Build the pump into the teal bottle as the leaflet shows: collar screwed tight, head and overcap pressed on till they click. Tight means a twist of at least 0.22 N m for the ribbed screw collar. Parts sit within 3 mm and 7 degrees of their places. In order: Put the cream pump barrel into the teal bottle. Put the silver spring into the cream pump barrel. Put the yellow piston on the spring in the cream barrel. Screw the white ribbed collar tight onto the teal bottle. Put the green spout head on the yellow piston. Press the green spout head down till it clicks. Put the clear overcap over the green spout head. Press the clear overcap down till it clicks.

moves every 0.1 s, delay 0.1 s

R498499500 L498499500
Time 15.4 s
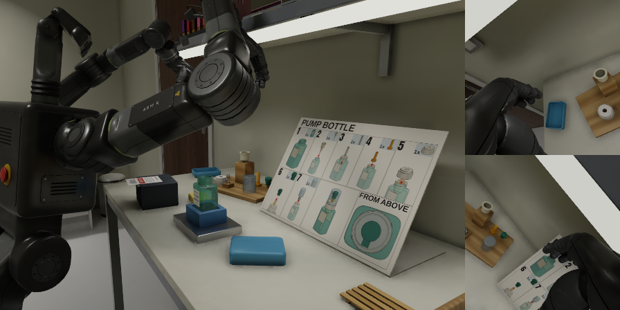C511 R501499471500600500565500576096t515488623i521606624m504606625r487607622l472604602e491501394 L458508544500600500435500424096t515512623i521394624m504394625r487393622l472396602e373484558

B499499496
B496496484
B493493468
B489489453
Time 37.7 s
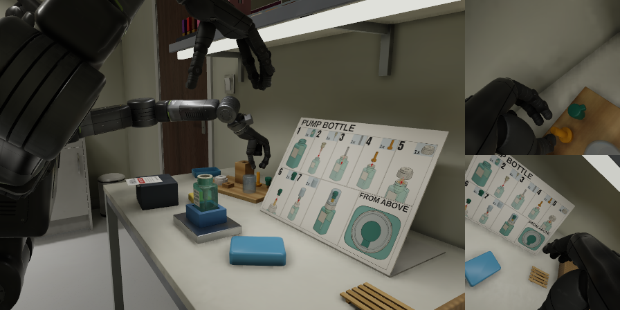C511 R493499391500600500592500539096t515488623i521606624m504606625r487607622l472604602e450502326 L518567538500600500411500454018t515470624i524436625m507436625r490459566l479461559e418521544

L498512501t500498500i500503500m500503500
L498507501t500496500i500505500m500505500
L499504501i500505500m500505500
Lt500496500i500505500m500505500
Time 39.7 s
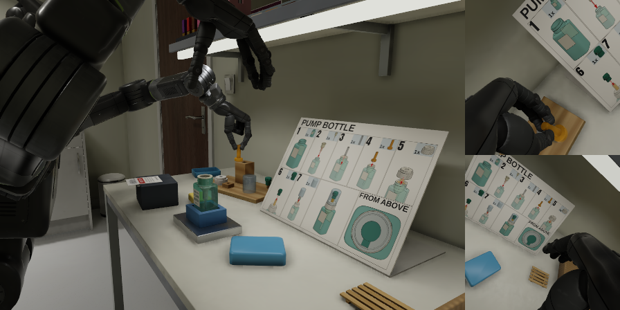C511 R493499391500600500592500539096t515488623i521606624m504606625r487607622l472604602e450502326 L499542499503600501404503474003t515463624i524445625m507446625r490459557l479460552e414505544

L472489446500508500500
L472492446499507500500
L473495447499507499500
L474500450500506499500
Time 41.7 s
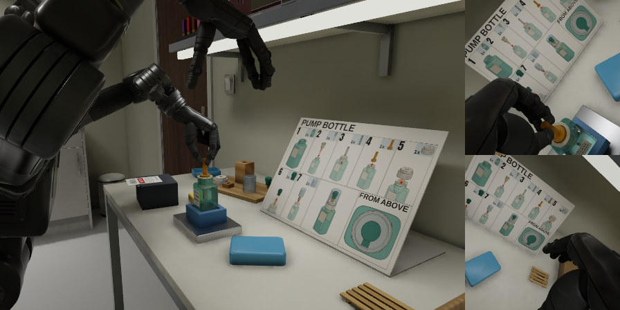C511 R493499391500600500592500539096t515488623i521606624m504606625r487607622l472604602e450501326 L478544455507600498401507492001t515462624i524444626m506447625r490457556l478459551e422498529

L499510501i497510496
hold
L498501501t501494498i499505498m500502499
L498498501t500499500i501500500m500499500
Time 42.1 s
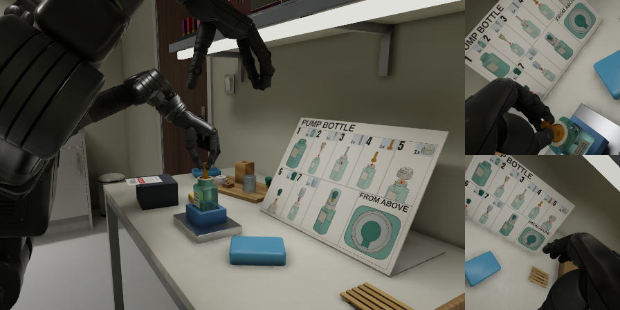C511 R493499391500600500592500539096t515488623i521606624m504606625r487607622l472604602e450501326 L478547455507600498401507492001t515462624i524444626m506448624r490457556l478459551e423500530

L499496501t500501500i500499500
L499495501t500502500i500499500m500498500
Lt500502500i499498500m500498500
L498497500t500503500i500498500m500497500
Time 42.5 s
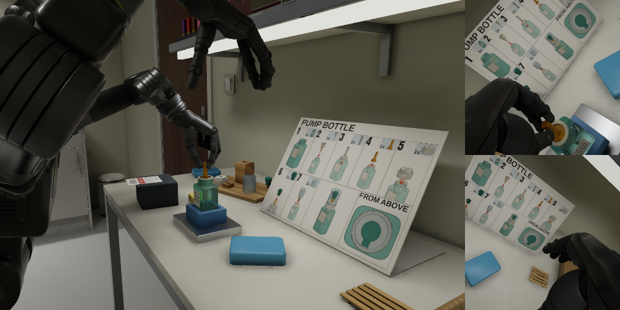C511 R493499391500600500592500539096t515488623i521606624m504606625r487607622l472604602e450501326 L478546455507600498401507492005t515464624i525442626m505446625r490457556l478459551e423499530

Lt500506500i500492499m500490500r500500503l500500502
Li499494499m500492500r500501504l500501503
Lt500503500i499497499r500502507l501502506
hold
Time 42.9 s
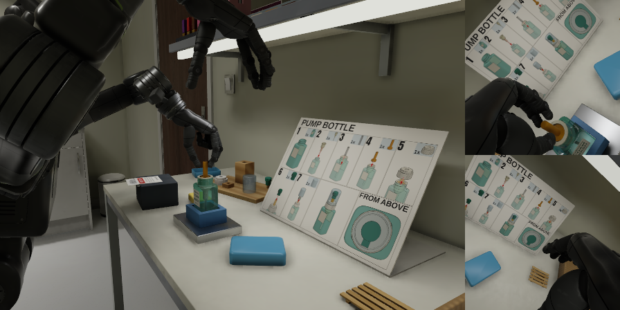C511 R493499391500600500592500539096t515488623i521606624m504606625r487607622l472604602e450501326 L477546455507600498401507492017t515469624i524436625m506438625r490458558l478459553e423499529

L499493501t500506500i500495500m501494500r500500503l500500503
L499482502t500511500i500490500m501489500r500500502l500500502
L499475510500498500500t500516500i500485500m501485500r500500502e491487503
L500475524500496500500t500513500i500488500m500487500
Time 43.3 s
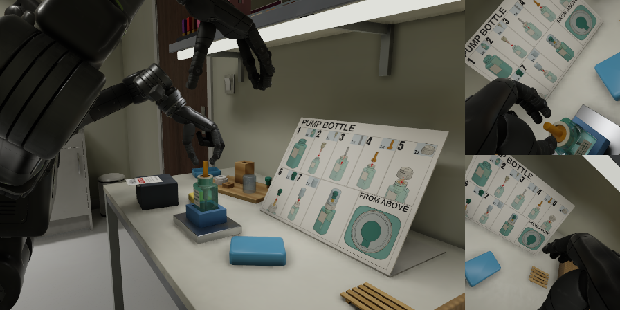C511 R493499391500600500592500539096t515488623i521606624m504606625r487607622l472604602e450501326 L478543455507600498401507492029t515475624i524431625m506431625r490459564l478460558e422498529

L502483541500493501500r500500501l500500501
L504494555500489501500i500497500
L504506561500486501500
L503516561500485501500e479510528
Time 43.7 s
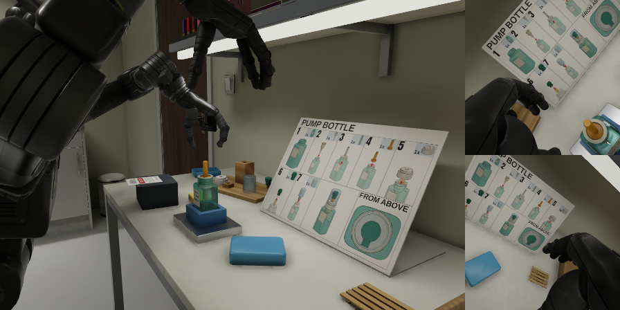C511 R493499391500600500592500539096t515488623i521606624m504606625r487607622l472604602e450501326 L479536471506600499402506482054t515488624i524419625m506418625r490459565l478461559e415496538

L502522560500484502500
L502525559501484501500
L502528558501483501500
L503529557500483501500
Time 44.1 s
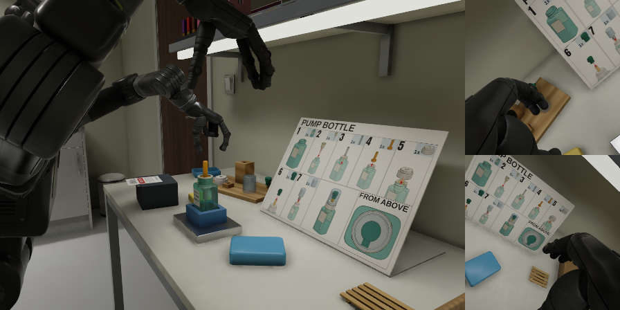C511 R492499391500600500592500539096t515488623i521606624m504606625r487607622l472604602e450501326 L480545496504600500408504460055t515488624i524418625m506418625r490459565l478461559e406502549

L503530558500483502500e485515516
L503529557500484502500
L504528557500485501500
L506529556500486500500
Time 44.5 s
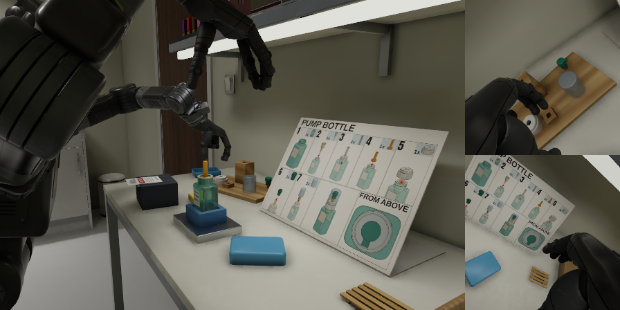C511 R493499391500600500592500539096t515488623i521606624m504606625r487607622l472604602e450502326 L482558521501600500421501439055t515488624i524418625m506418625r490459565l478461559e400510556

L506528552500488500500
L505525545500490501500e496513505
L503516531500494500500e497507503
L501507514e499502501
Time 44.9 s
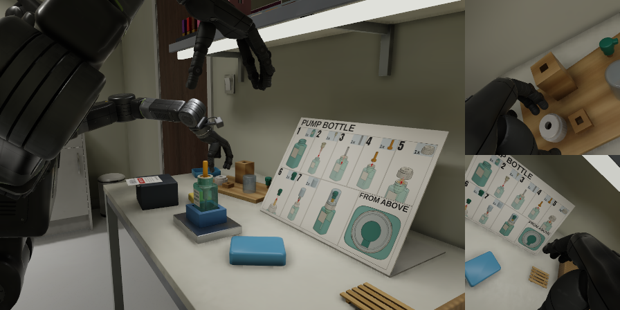C511 R493499391500600500592500539096t515488623i521606624m504606625r487607622l472604602e450502326 L485571544500600500434500425055t515488624i524418625m506418625r490459565l478461559e396518560

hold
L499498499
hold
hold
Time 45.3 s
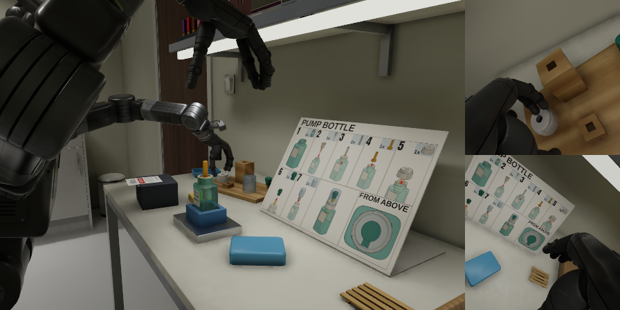C511 R492499391500600500592500539096t515488623i521606624m504606625r487607622l472604602e450502326 L485572546500600500435500424055t515488624i524418625m506418625r490459565l478461559e396517560

L501497510500501500500
L502495519
L502498523500502500500
L502502519
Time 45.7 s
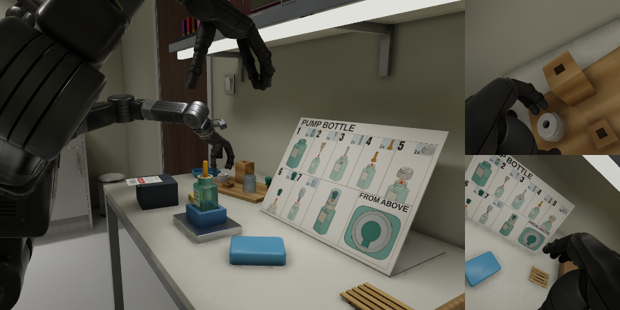C511 R493499391500600500592500539096t515488623i521606624m504606625r487607622l472604602e450502326 L486571552500600500433500425055t515488624i524418625m506418625r490459565l478461559e395518561

L501502512500501500500
hold
hold
hold
hold
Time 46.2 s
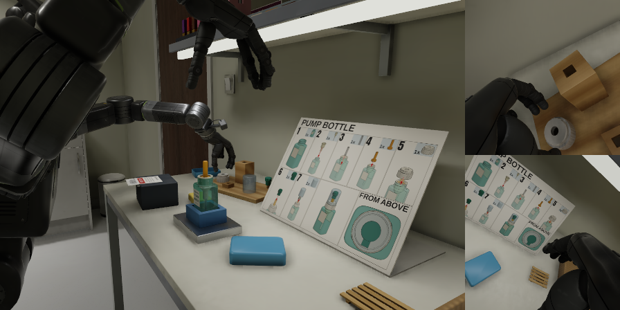C511 R493499391500600500592500539096t515488623i521606624m504606625r487607622l472604602e450502326 L487572555500600500433500426055t515488624i524418625m506418625r490459565l478461559e394519562

L499508500
L498517500
L498520500
L499517500t500496500i500503500m500502500
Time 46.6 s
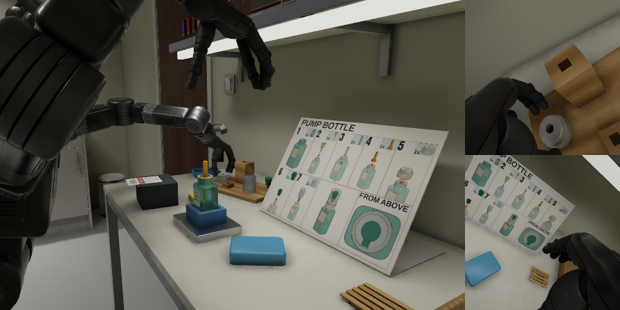C511 R493499391500600500592500539096t515488623i521606624m504606625r487607622l472604602e450502326 L487576555500600500433500426055t515488624i524418625m506418625r490459565l478461559e394520562

L499511499t500494500i500505500m500505500
L499506499i500505500
Lt500496500i500505500m500504500
Lt500496500i500505500m500504500
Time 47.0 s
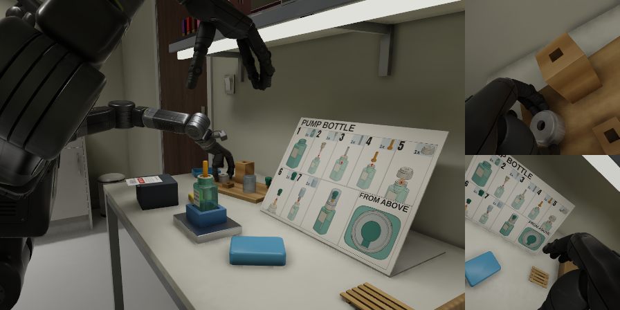C511 R493499391500600500592500539096t515488623i521606624m504606625r487607622l472604602e450502326 L487581555500600500433500426045t515483624i524423625m506422625r490459565l478461559e395523562

Lt500501500i500501500m500504500
Li500499500m500504500
L498497500500501500500t501496500i500502500m500501500
L497485496500502500500t501487498i499506499m500503499r500500498l501500498e498491500
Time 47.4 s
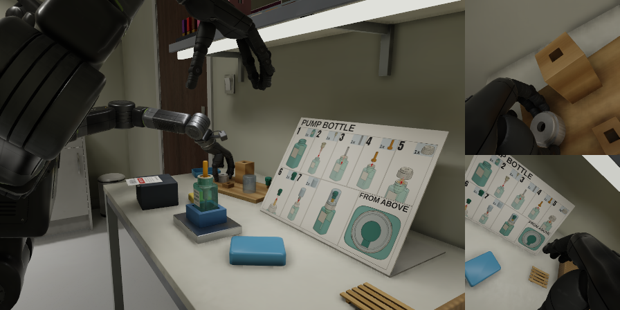C511 R493499391500600500592500539096t515488623i521606624m504606625r487607622l472604602e450502326 L487581555500600500433500426044t515484624i524424625m506426625r490459565l478461559e395523562

L496472490500504500500t501479496i499510498m500506498r500500497e496485500
L493461477500507500500t501480496i499510498m500508498l501499497e496482499
L490458465500509500500t501480496i499511498m500510497r500500497e497482498
L491458456500511500500r500500497l501500498e500480496
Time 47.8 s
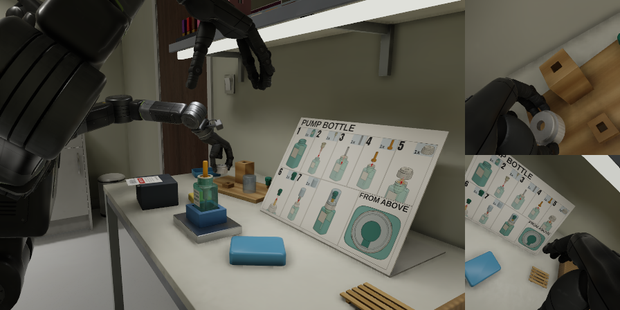C511 R492499391500600500592500539096t515488623i521606624m504606625r487607622l472604602e450502326 L485569548500600500427500432040t515480624i524426625m506426625r490459563l479460557e393518562

L492463452500512500500l500500498
L493466450500513500500t502480496r500500497l500500498
L493467449499514500500
L493469447499515501500r500499497l500499498
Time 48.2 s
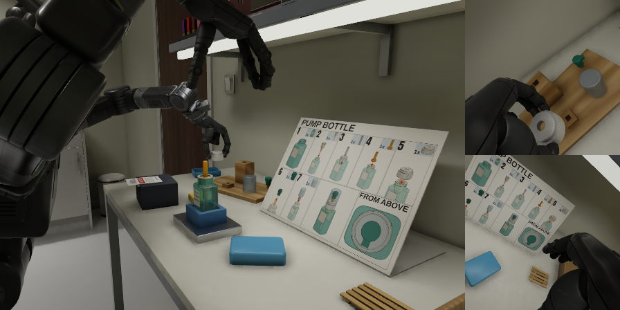C511 R493499391500600500592500539096t515488623i521606624m504606625r487607622l472604602e450502326 L481552525500600500415500448039t514481624i524426625m506426625r490459559l479460554e395509559

L494471446500515500500e515482485
L495473445500515500500e515479483
L496475445499515500500r500499499l500499498
L496476443499515500500
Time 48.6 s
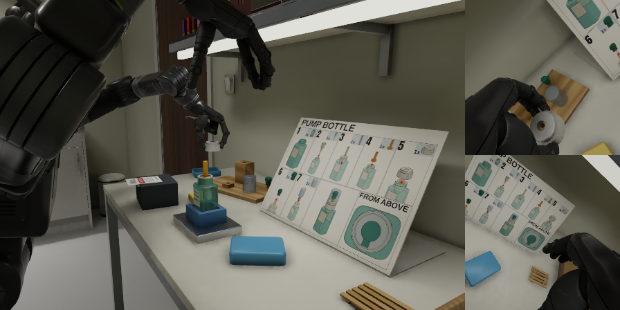C511 R492499391500600500592500539096t515488623i521606624m504606625r487607622l472604602e450501326 L480540501500600500405500468039t514481624i524426625m506426625r490458557l478459552e402501552

L495480443500514500500
L496483443500514500500
L496487441499513500500e523487470
L496494441499512500500e522488469
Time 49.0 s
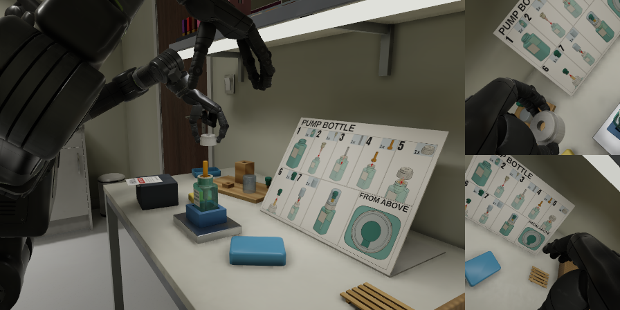C511 R493499391500600500592500539096t515488623i521606624m504606625r487607622l472604602e450502326 L478533476500600500401500488039t514481624i524426625m506426625r490458556l478458551e412495541

L496503443500511500500
L496512454500508500500
L497520469499505500500
L498522485499503500500
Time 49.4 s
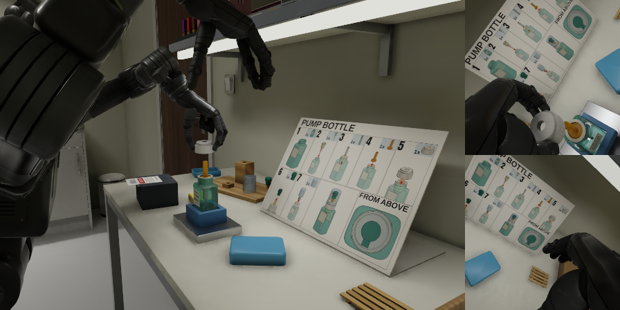C511 R493499390500600500592500539096t515488623i521606624m504606625r487607622l472604602e450501326 L477537458500600501400500500039t515481624i524426625m506426625r490458556l478458551e419494531

L498519496
L498511501
hold
hold
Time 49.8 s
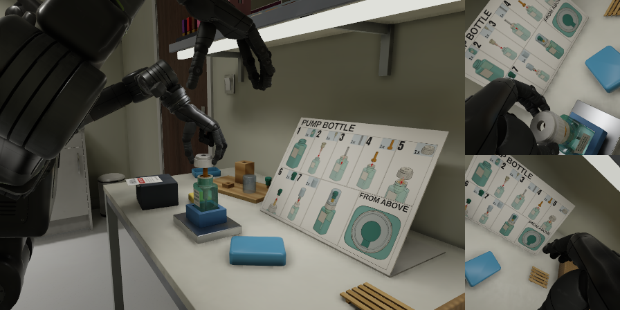C511 R493499391500600500592500539096t515488623i521606624m504606625r487607622l472604602e450501326 L477544455500600500400500502039t515481624i524426625m506426625r490458556l478458551e422497530

hold
hold
L500501501499500499500
L501503500498500499500
L501504500
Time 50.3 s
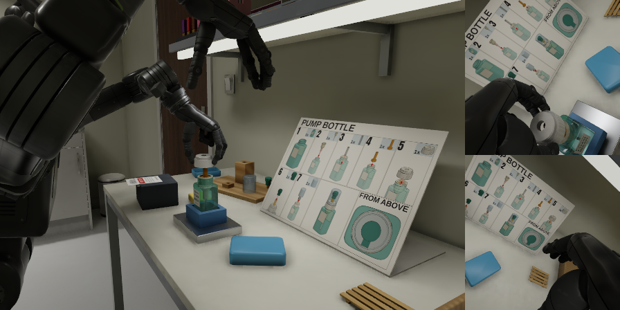C511 R493499391500600500592500539096t515488623i521606624m504606625r487607622l472604602e450501326 L477544455500600500400500502039t515481624i524426625m506426625r490458556l478458551e422498530

L501504500499500500500
L500504500
L499504501500499500500
L498504501500497500500
